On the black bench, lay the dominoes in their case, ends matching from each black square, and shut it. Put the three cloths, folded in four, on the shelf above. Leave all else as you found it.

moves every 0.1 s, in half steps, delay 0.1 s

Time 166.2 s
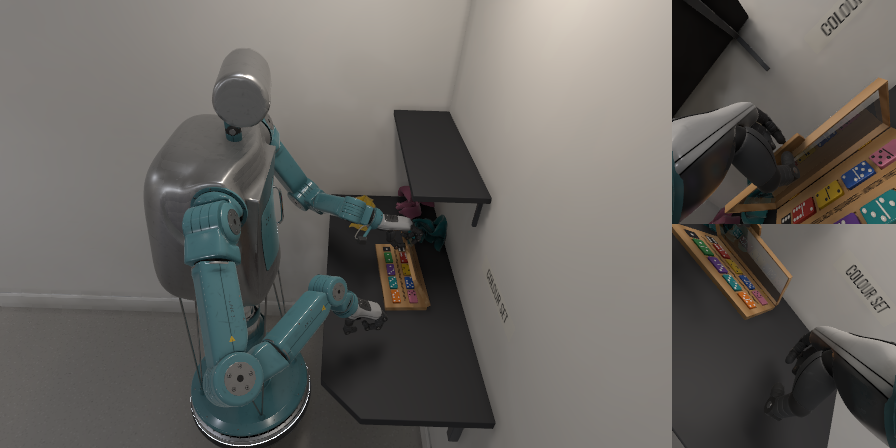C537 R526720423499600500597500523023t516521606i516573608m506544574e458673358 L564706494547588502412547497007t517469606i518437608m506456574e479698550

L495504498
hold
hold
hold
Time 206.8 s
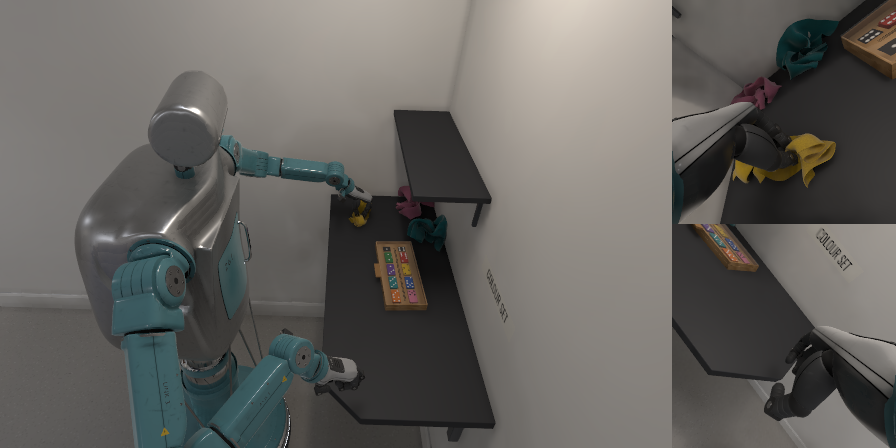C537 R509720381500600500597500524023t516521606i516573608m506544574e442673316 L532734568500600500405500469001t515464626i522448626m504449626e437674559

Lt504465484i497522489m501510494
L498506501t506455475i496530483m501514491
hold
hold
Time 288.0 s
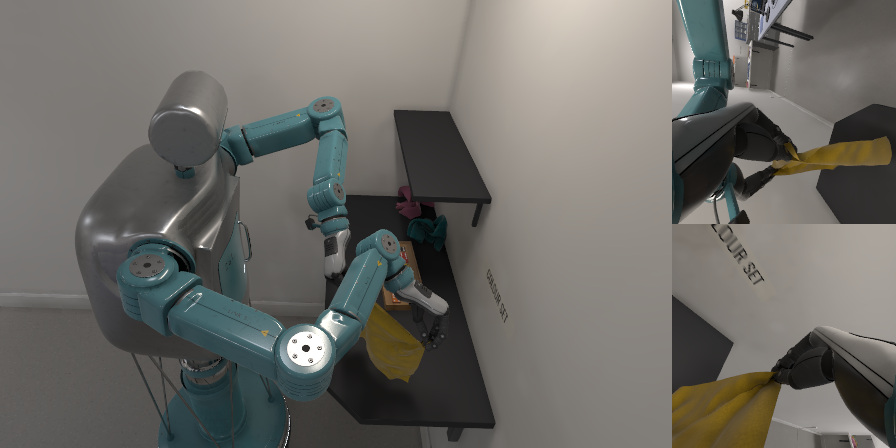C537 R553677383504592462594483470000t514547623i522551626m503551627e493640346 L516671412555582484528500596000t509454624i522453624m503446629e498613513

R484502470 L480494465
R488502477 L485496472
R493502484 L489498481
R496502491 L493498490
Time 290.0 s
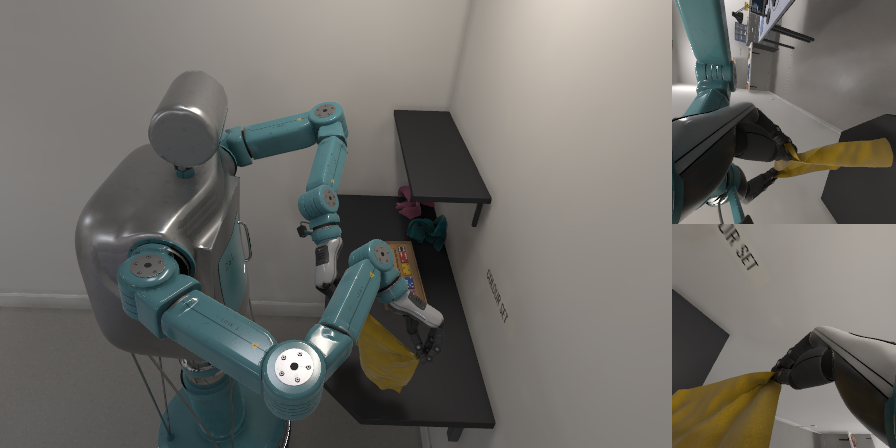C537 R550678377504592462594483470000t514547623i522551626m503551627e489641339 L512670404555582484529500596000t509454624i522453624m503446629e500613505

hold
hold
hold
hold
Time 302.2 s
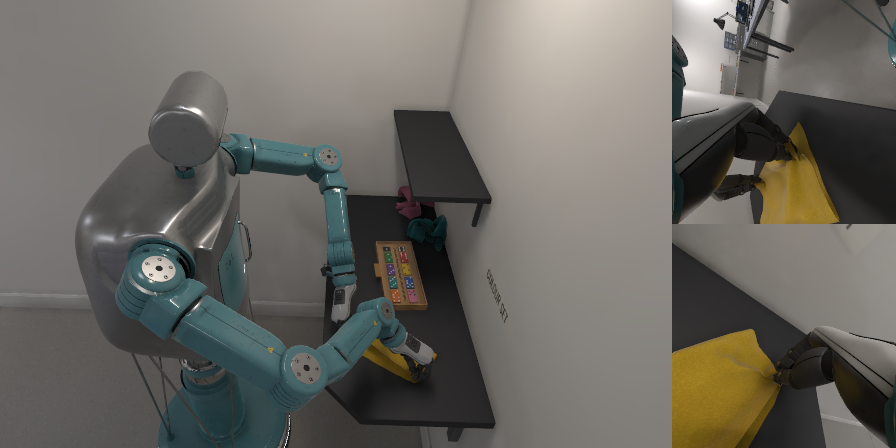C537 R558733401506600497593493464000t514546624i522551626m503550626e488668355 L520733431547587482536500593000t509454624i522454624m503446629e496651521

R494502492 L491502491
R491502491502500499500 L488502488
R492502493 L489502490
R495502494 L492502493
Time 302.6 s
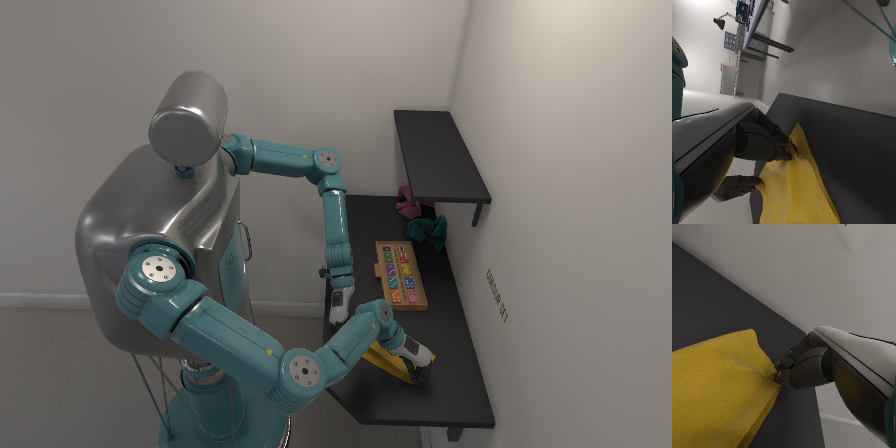C537 R557733400506600498593493464000t514546624i522551626m503550626e487668354 L518733429546587482536500593000t509454624i522454624m503446629e495654520

L496500495
hold
hold
hold
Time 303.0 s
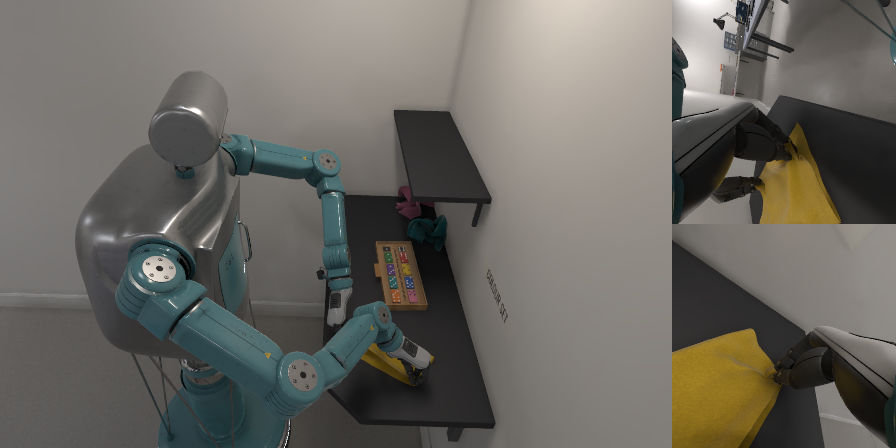C537 R556733399507600498593493464000t514546624i522551626m503550626e486668352 L517733428547587482536500593000t509454624i522454624m503446629e495655520

Rt506534480i495473485m502486491 Lt511463480i496522487m502518489
Rt503514492i498489494m501498496 Lt508483492i498506496m501506493
Rt501490500i500507499m501513500 Lt506509500i500487501m501492497
Rt501480501i499515500m501515500 Lt506520501i500481502m501486499
Rt501477502i499516500m501516500 Lt507524501i500480501m501489499
Rt501485501i499511500m500508499 Li500486500m500494499
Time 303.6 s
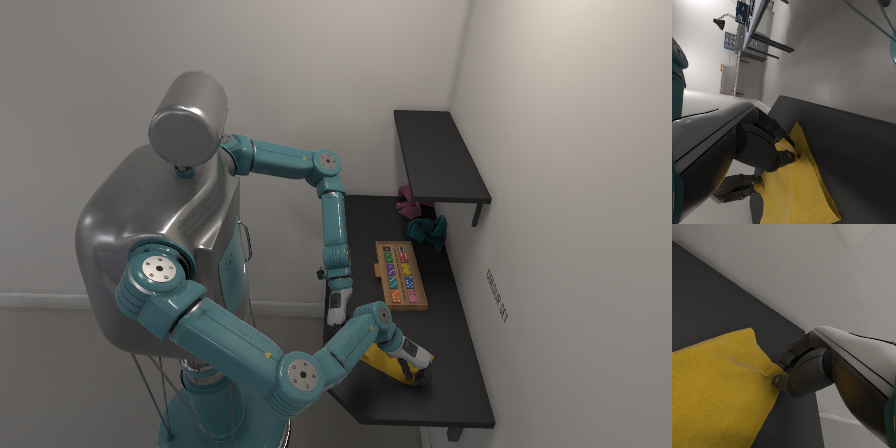C537 R556733399507600498593493464011t515535624i522560625m504562626e486668353 L517733428547587482536500593011t514464624i521440626m504436627e495655520

Rt500496500i499504500m500503499 Lt501506500i500496500m500500499
Ri499500500 Lt500499500i500501500
R501498497i500499500m500499500 L499500498
R506494495t500501500 L494498496t499498500
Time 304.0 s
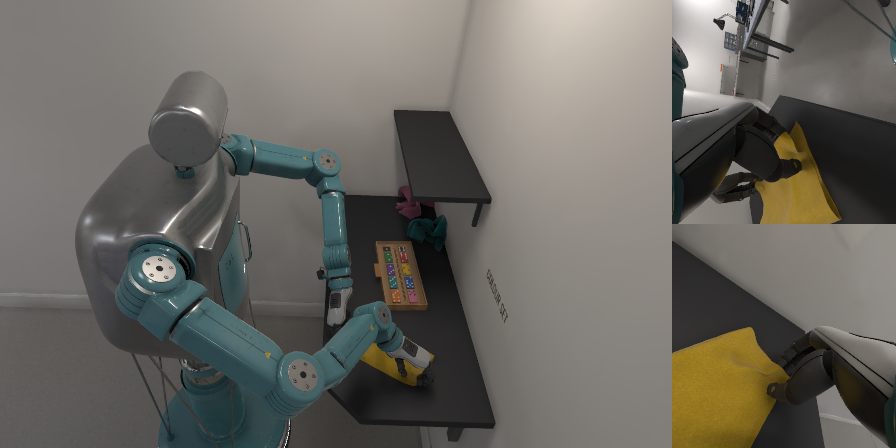C537 R556733399507600498593493464026t515526624i521567625m504567625e486668353 L517733428547587482536500593026t516474624i521433626m504433626e495655520

R511492491 L489494494
R516492486 L483494492
R518492481 L478496490
R520494480 L478496490
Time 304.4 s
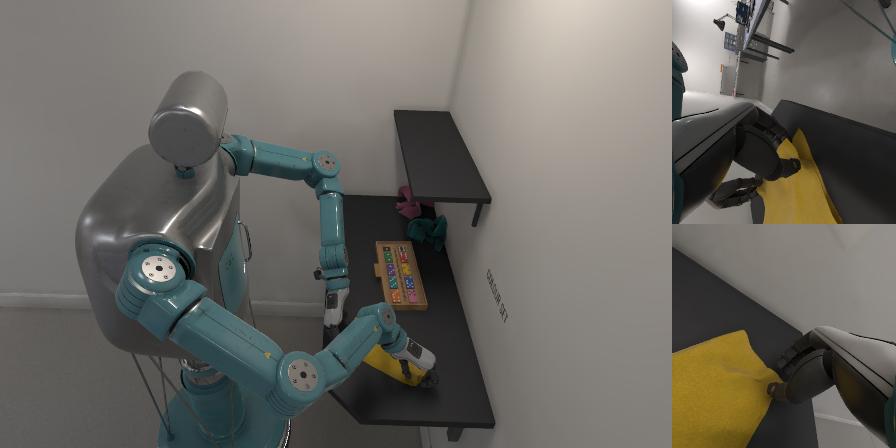C537 R559732397506600498593493464025t515527624i521567625m504566625e487667352 L514732427546587482536500593024t515473624i521433625m504433626e494656520

R517492479 L478494490
R509488481499496498500 L481494491
R499484483498494496500 L483490492501496502500
R492480486498492496500 L489486496501486506500
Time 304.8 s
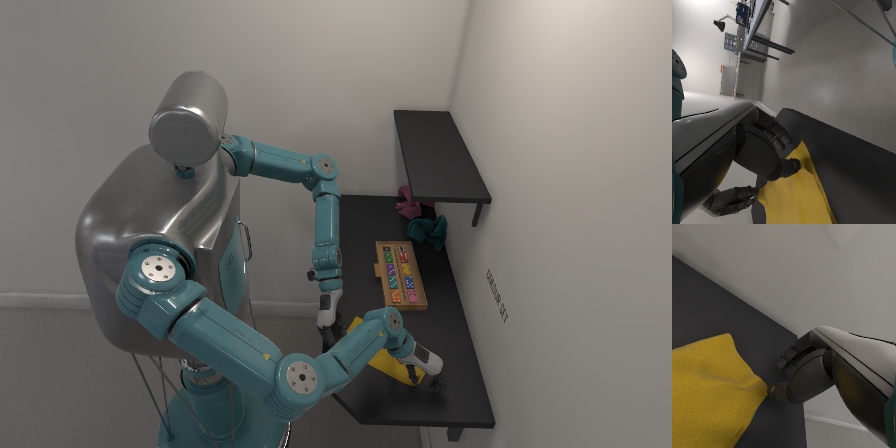C537 R561730392507600498594492466024t515527624i521567625m504566625e486666350 L510731425546587482535500594024t515473624i521433625m504433626e493660521

R489478485498490496500 L495482498500478509500
R487478486498490496500e492482467 L497478499500474511500
R487478486498490496500 L497478499500474511500
R489476485499490498500 L499478498500476511500
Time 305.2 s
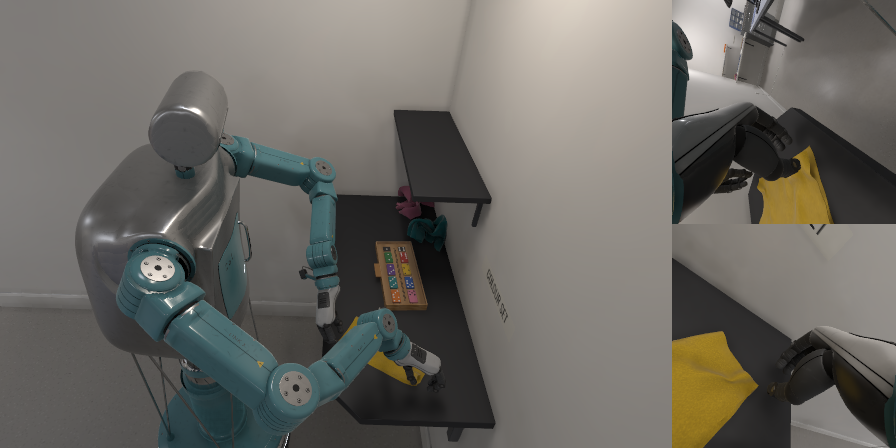C537 R559725390511599497595489472024t515527624i521567625m504566625e485663343 L509727424543590490520501598024t515473624i521433625m504433626e491663522

R489476485499490498500 L499478498500476511500
R488478488500490496500 L498476496500476511500
R488478488500490496500 L499478498500474511500
R487478486498492496500 L499478498500476511500
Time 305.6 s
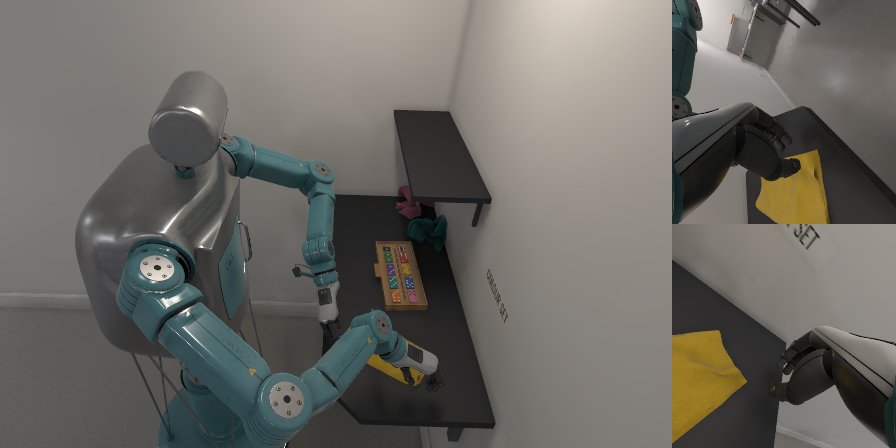C537 R557720387513599498597486480024t515527624i521567625m504566625e482660337 L508722424536593498501502600024t515473624i521433625m504433626e490665521

R489476485498492496500 L497478499500476511500
R489476485498490496500 L500478500500476511500
R490480487499490498500 L499480498501478508500
R491484491499494498500 L499486498501482506500
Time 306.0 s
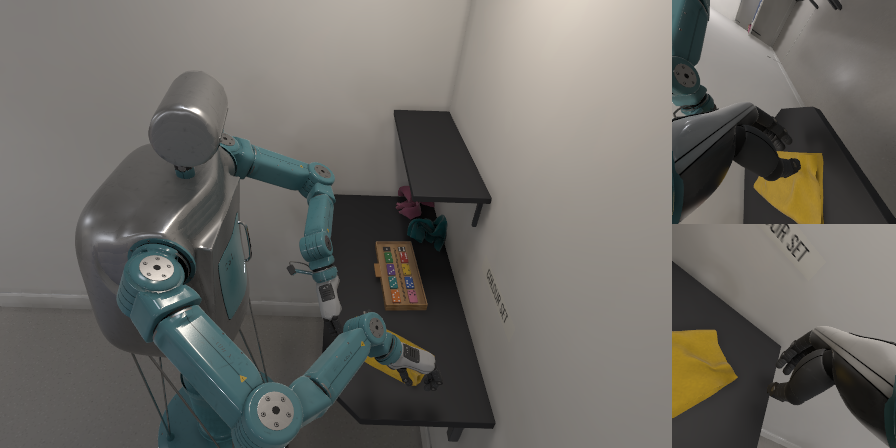C537 R554715383516599497598483487024t515527624i521567625m504566625e479658331 L508717425528596504483501599024t515473624i521433625m504433626e490666519

R495490494499496498500 L500490500500490504500
R497496499 L501496502501496502500
hold
hold
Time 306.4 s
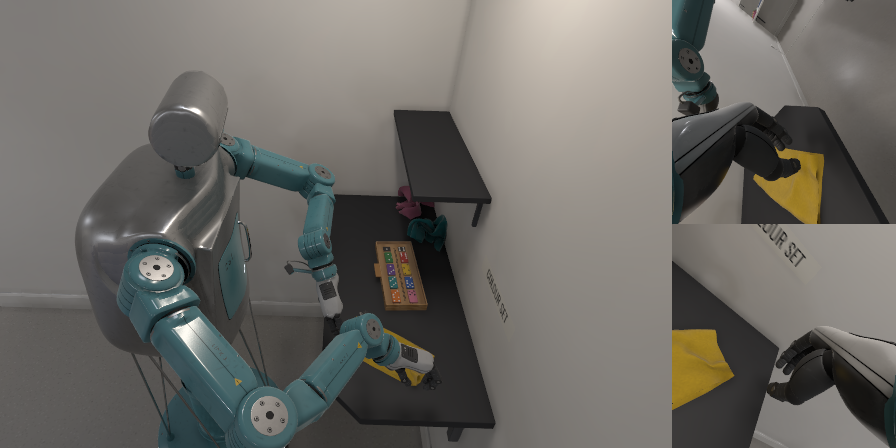C537 R553713383517598497598482489024t515527624i521567625m504566625e477656328 L508716425526596506476500597024t515473624i521433625m504433626e491666518

R493498494501498497500t500497500i500503500m500503500 L508502499499494503500t500503500i500497500m500497500
R484496489500494496500t500491500i500509500m500509500 L519502498498486505500t500508500i500492500m500492500
R477494482501490493500 L532502494495478509500t500514500i500487500m500486500
R470492478501488493500 L541502495494472511500t500516500i500484500m500484500e502500486
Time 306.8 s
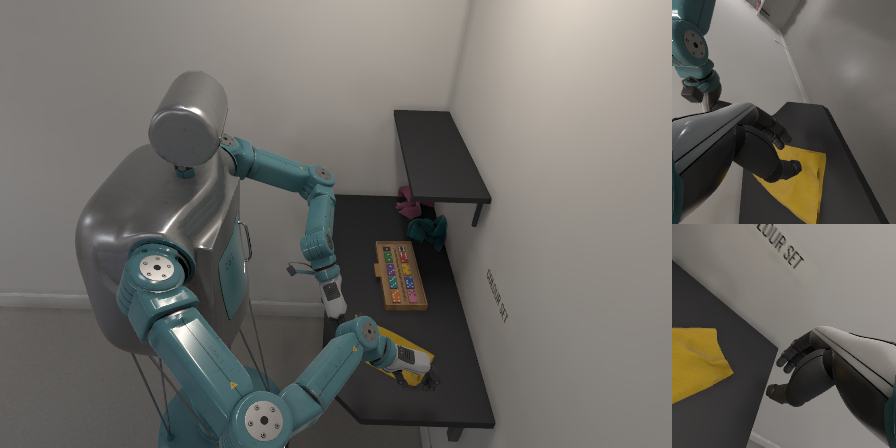C537 R551712381520598498598480492035t515522624i521572625m504572625e475656326 L510716424522597507470500595034t515477624i521429626m504429626e491667517

R467492475500486491500 L546504495494470511500
R467492475500486491500 L546502495495468509500
R467492475500486491500 L544504496496468511500
R470490476500486491500 L546506495494470511500
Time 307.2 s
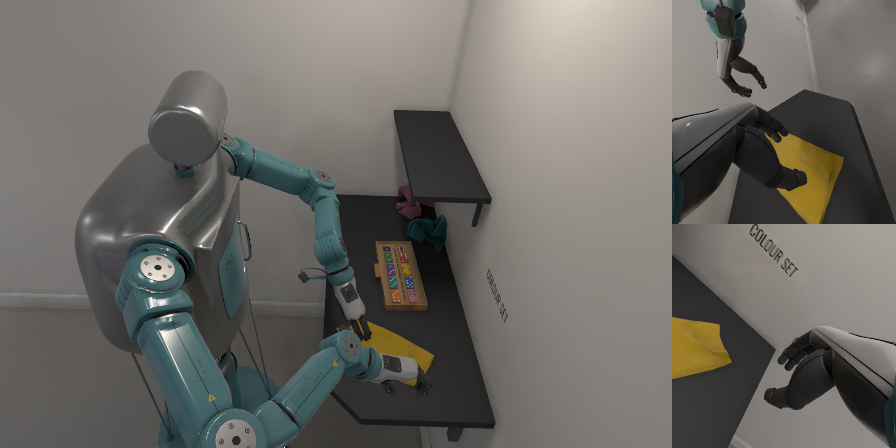C537 R545710376526596501596474502042t515518624i521575625m504575625e467654318 L520717423513599507449501586061t515491624i521415626m504415626e491668514

R469490475500486491500 L543510494493472510500
R470490476501486493500 L541514495494474505500
R474494481501488493500 L541518495495476504500
R481496487500492496500 L539522494495476504500
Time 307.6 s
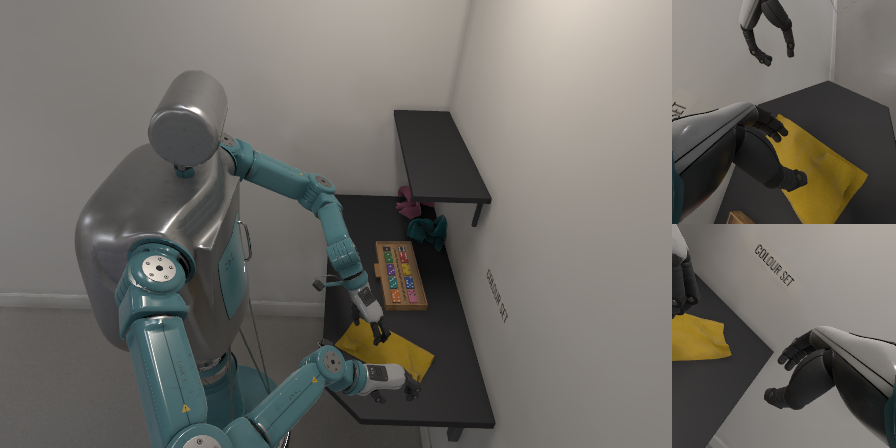C537 R538708371532595504594468512042t515518624i521575625m504575625e457651311 L529719422505600504432500573062t515491624i521415625m504415626e491670509

R490498493 L539522494495476504500
R497500497500498500500 L539522494496478502500
L535524495496478502500
L529528496495478502500
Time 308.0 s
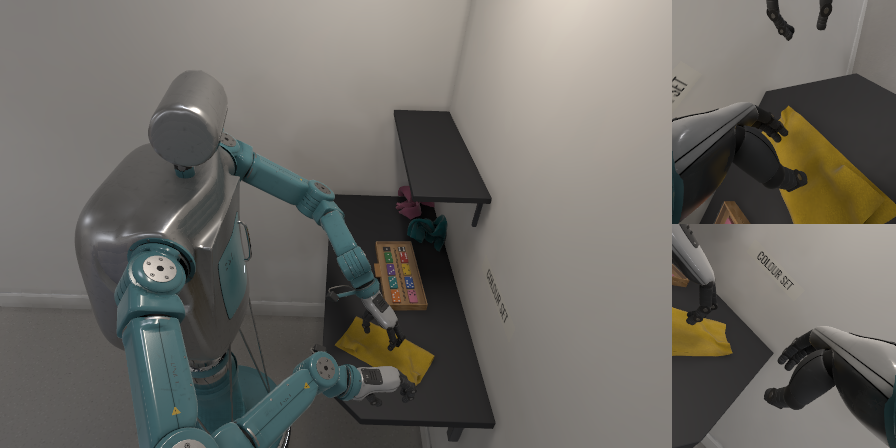C537 R536708370533594505593466514042t515518624i521575625m504575625e453650309 L537724420501600502421500561062t515491624i521415625m504415626e490672503

L520532495
L512536497500496500500e497506488
L504532500
L501524502
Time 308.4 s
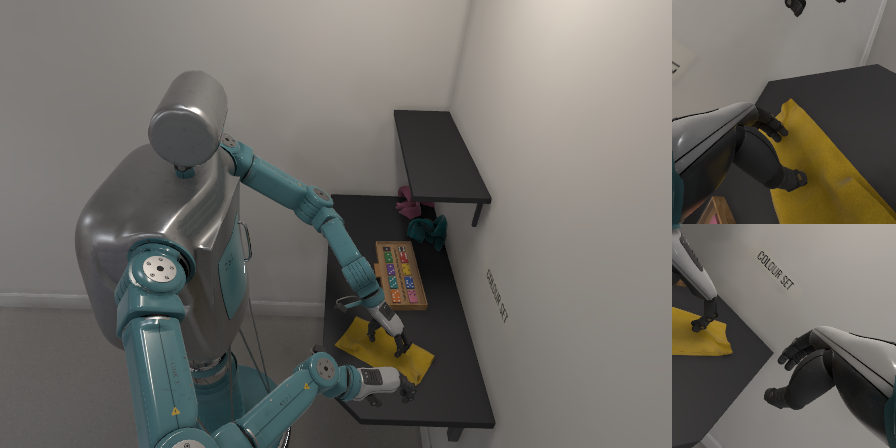C537 R536708370533594505593466514042t515518624i521575625m504575625e453650309 L541731420500600500416500554062t515491624i521415625m504415626e489674499

hold
L499504498
hold
L500500500
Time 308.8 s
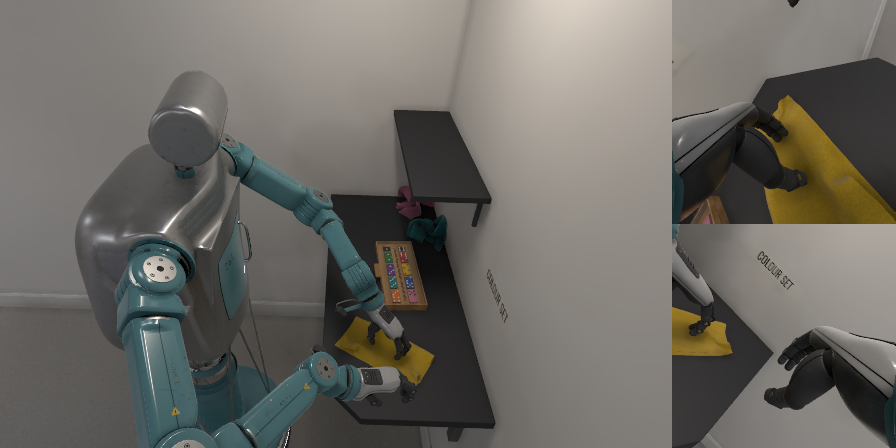C537 R536708370533594505593466514042t515518624i521575625m504575625e453650309 L541734420500600500416500554062t515491624i521415625m504415626e489675498

hold
L500504500
L500506500
L500508500
L500506500
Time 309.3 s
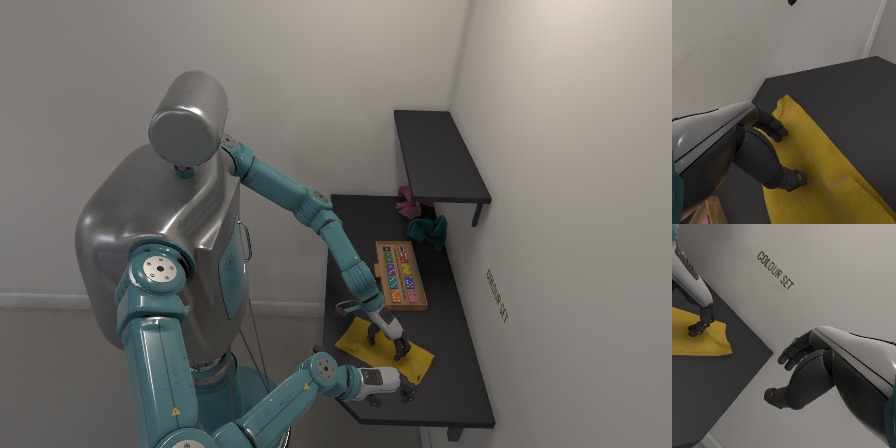C537 R536708370533594505593466514042t515518624i521575625m504575625e453650309 L541734420500600500416500554062t515491624i521415625m504415626e489675498

L500508500
hold
L499508503m500499500
Lt500496500i500503500m500503500
Lt500494500i500505500m500505500
hold
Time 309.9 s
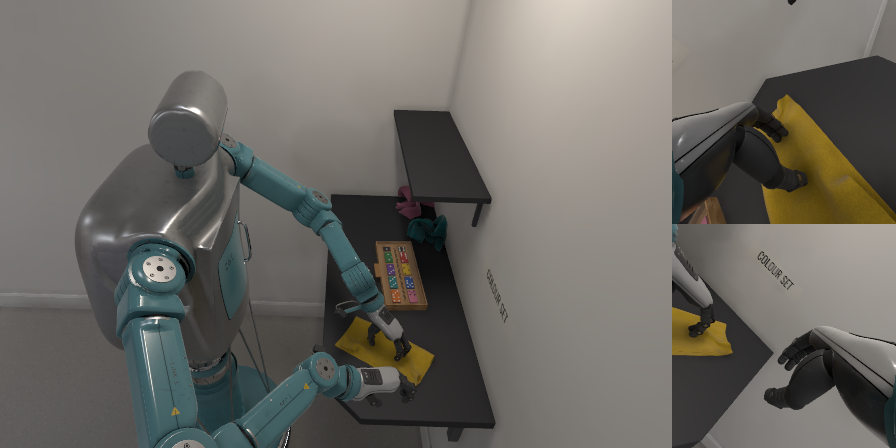C537 R536708370533594505593466514042t515518624i521575625m504575625e453650309 L541735419501600500416501554061t515491624i521415625m504416625e488676498

Lt500495500i500505500m500505500
Lt501495500i500505500m500505500
Li500505500
Lt500496500i500505500m500505500
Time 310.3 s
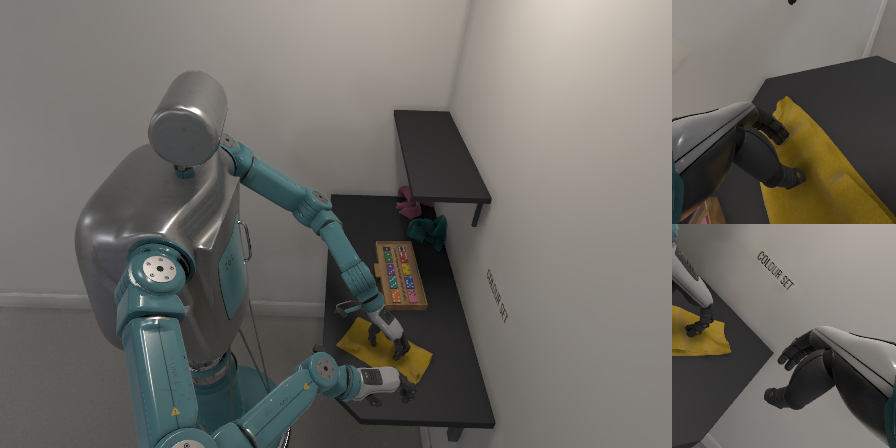C537 R536708370533594505593466514042t515518624i521575625m504575625e453650309 L541735419500600500416501554051t515487624i521420625m504422625e488676498

Lt500496500i500505500m500504500
Lt500496500i500505500m500504500
Lt500496500i500505500m500504500
Lt500496500i500505500m500504500
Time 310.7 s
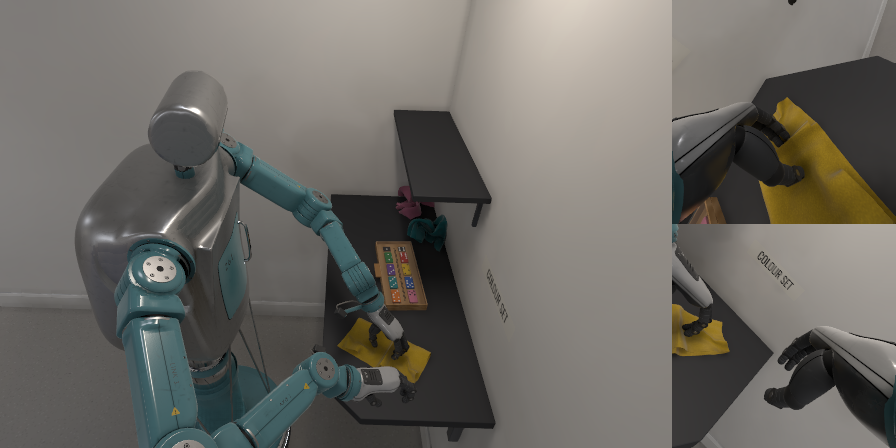C537 R536708370533594505593466514042t515518624i521575625m504575625e453650309 L541735419500600500416501554043t515484624i521424625m504427625e488676498

Lt500495500i500505500m500504500
Li500505500m500504500
Lt500495500i500505500m500504500
Lt501495500i500505500m500504500
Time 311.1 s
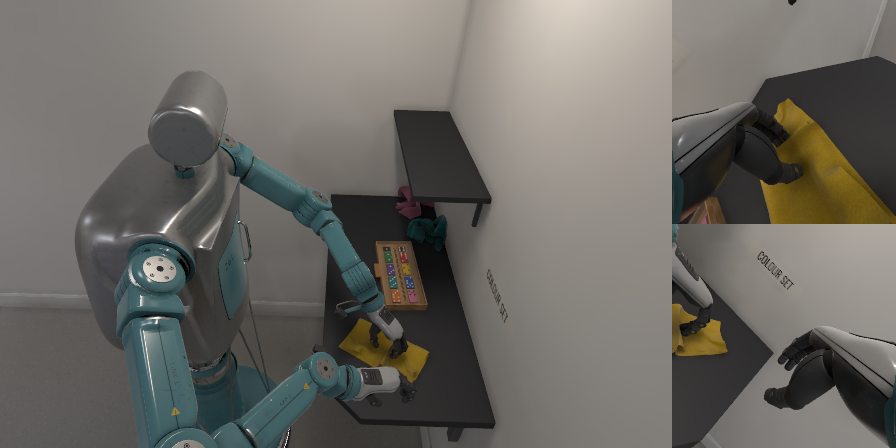C537 R536708370533594505593466514042t515518624i521575625m504575625e453650309 L541735419500600500416501554034t515480624i521429625m504431625e488676498

Lt501495500i500505500m500504500
Lt500495500i500505500m500504500
Lt500495500i500505500m500504500
Lt500495500i500505500m500504500
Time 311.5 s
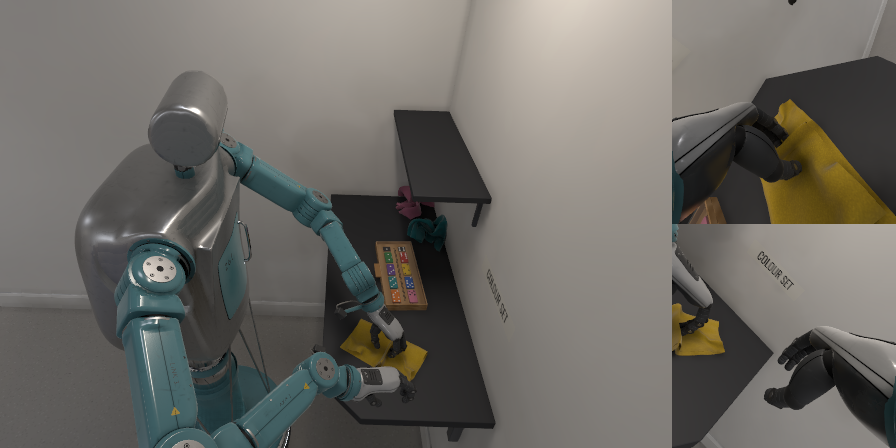C537 R536708370533594505593466514042t515518624i521575625m504575625e453650309 L541734419500600500416500554025t515476624i521435625m504436625e488675498

Lt500495500i500505500m500504500
Lt500495500i500505500m500504500
Lt500495500i500505500m500505500
Lt500494500i500505500m500505500
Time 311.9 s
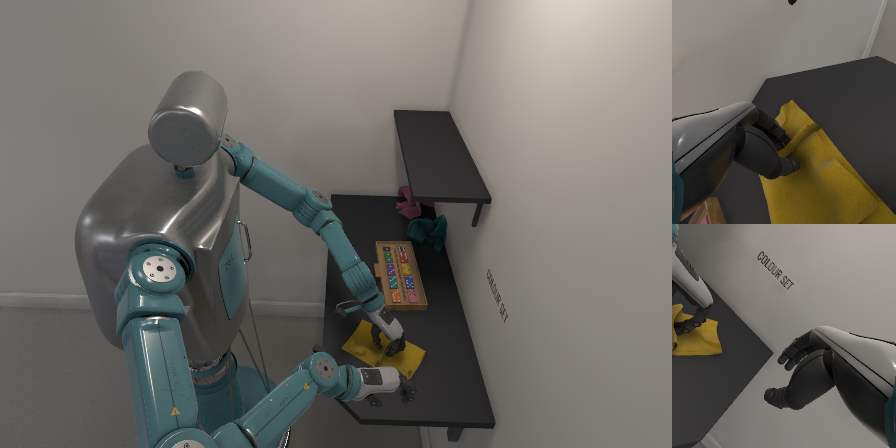C537 R536708370533594505593466514042t515518624i521575625m504575625e453650309 L541734419500600500416500554015t515470625i521441626m504441625e488675498

Lt500494500i500506500m500505500
Lt500494500i500506500m500505500
L499508503t500493499i500507499m500505500
Lt500497499i500508498m500506499
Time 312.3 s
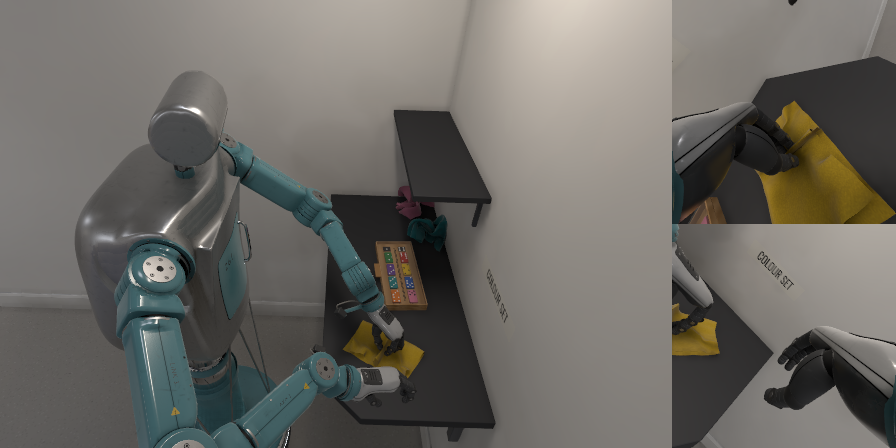C537 R536708370533594505593466514042t515518624i521575625m504575625e453650309 L541734419500600500416500554006t515467625i521445626m504446626e489675498

Lm500506499
Lt501488496i499507497m500503498
Lt503471489i498516492m501507495
Lt506458479i497525486m501511492
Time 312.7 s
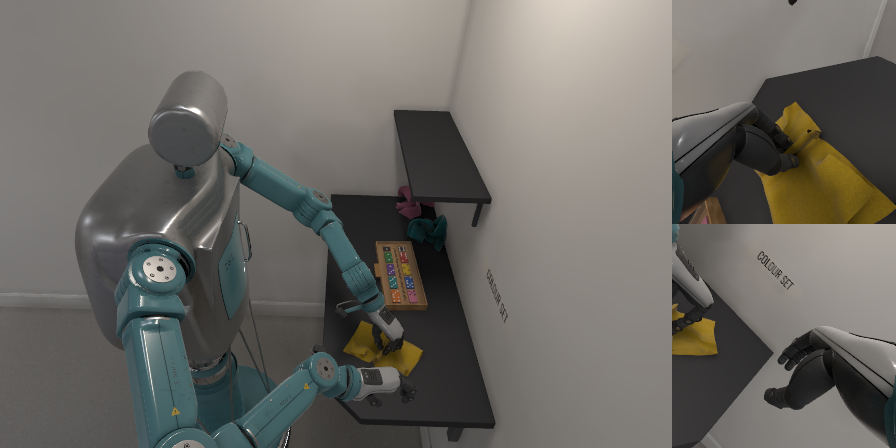C537 R536708370533594505593466514042t515518624i521575625m504575625e453650309 L541734419500600500416500554003t514467625i521449626m504450626e489675498

Lt507456476i497527484m501514492
hold
hold
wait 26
L500496500
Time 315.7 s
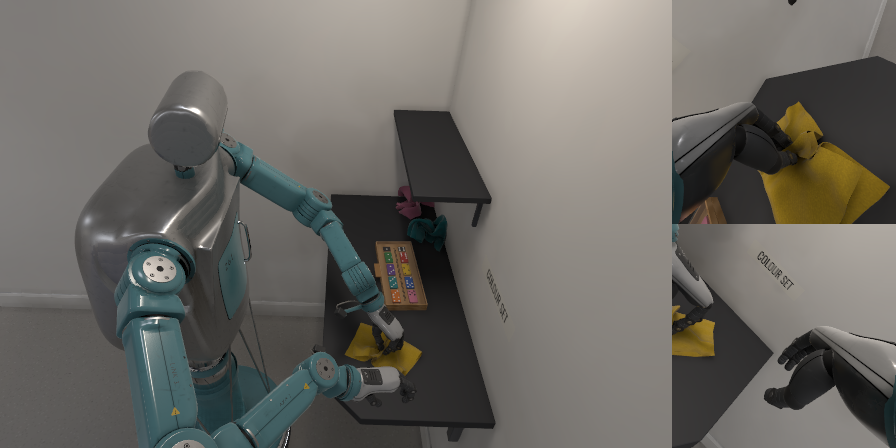C537 R536708370533594505593466514042t515518624i521575625m504575625e453650309 L541734419500600500416500554000t514463624i521449625m504448625e489675498

L498490501
L499478503
L499468503i496529484
L497462503499500498500
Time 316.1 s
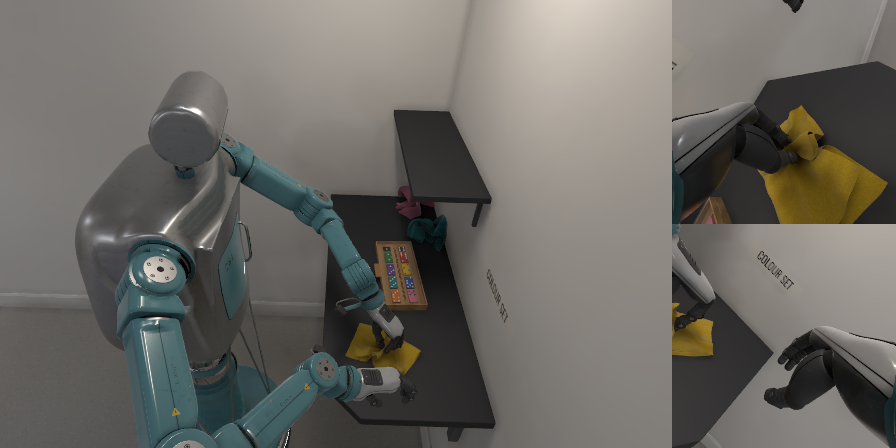C537 R536708369533594505593466514042t515518624i521575625m504575625e453650309 L540731419500600500416500554000t515462624i522448626m504448626e489675499

L500460504498498496500
L498460505498498496500
L497460503496498495500
L495462502496498495500
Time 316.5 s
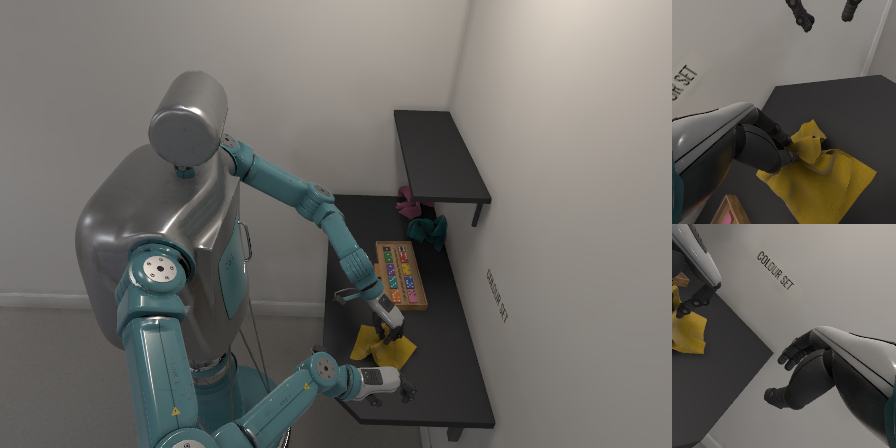C537 R536708370533594505593466514042t515518624i521575625m504575625e453650309 L540723420503600499415503553000t516462624i522448626m504450625e490673501

L495464504498498495500
L497462503498498495500
L497462503498498495500e506486513
L495462504498498495500e508486512
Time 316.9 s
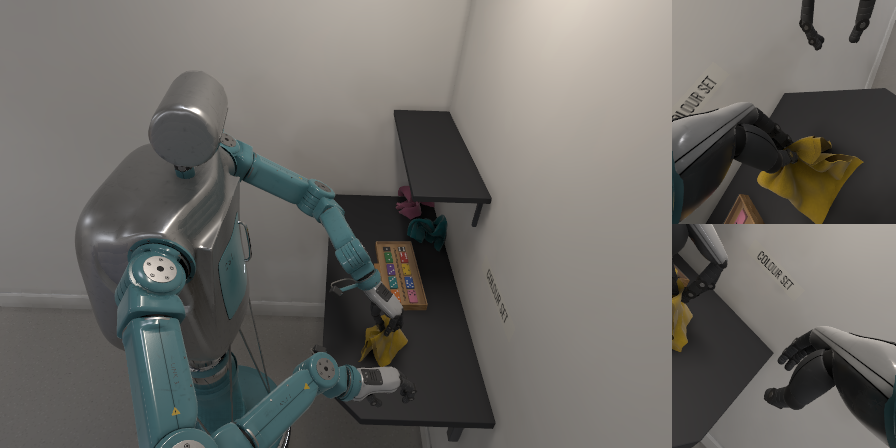C537 R536708370533594505593466514042t515518624i521575625m504575625e453650309 L539714421507600496415508552000t516462624i522448626m504450625e491671504

L495462504496498495500e505490511
L497462503496498495500e504492509
L497462503498498495500e504490509
L495462502498498495500e505490506
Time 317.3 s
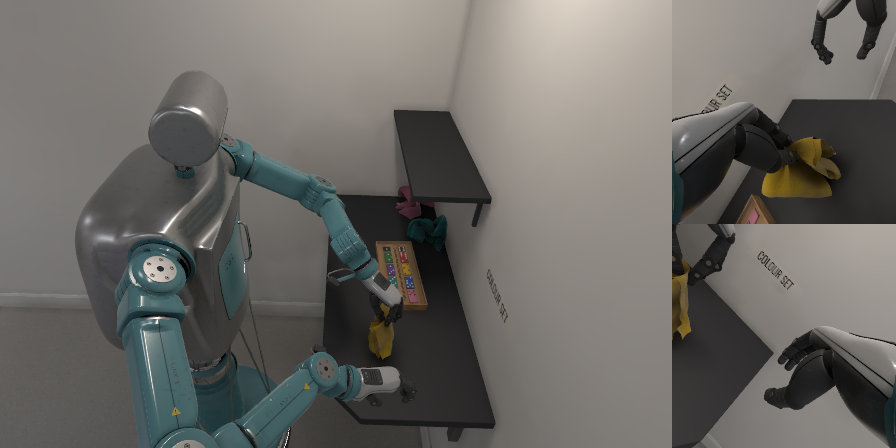C537 R536708370533594505593466514042t515518624i521575625m504575625e453650309 L539706422511599494414513550000t516462624i522448626m504450625e492669507

L495464502496498495500e503490507
L497470503497498497500
L499478503499498498500
L498490501
